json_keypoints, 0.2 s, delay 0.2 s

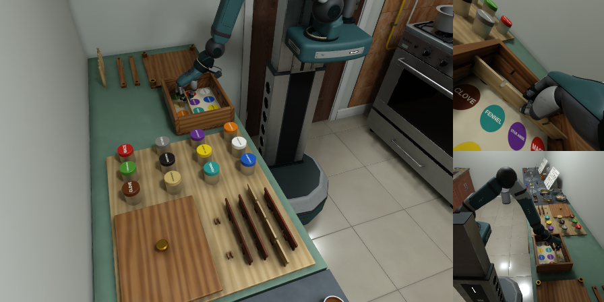R 87 -561 60, -4 -7 -100, 8 -99 7, 1, tips 15 38 124, 24 53 126, 7 54 126. Base. Camera 1135 -641 767, -70 17 -70, 23 97 1
{"arm": {"points": [91.8, -552.5, 180.0, 86.0, -550.8, 59.7, 87.8, -571.8, 61.2], "thumb": [15.4, 37.8, 124.1], "index": [24.2, 53.5, 126.0], "middle": [6.7, 54.4, 125.6]}, "base": [0.0, 0.0, 0.000]}

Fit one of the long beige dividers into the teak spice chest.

{"arm": {"points": [91.5, -549.0, 177.5, 85.6, -547.5, 57.3, 87.2, -567.4, 58.6], "thumb": [16.4, 42.3, 123.1], "index": [23.3, 50.3, 124.9], "middle": [6.3, 52.4, 124.8]}}
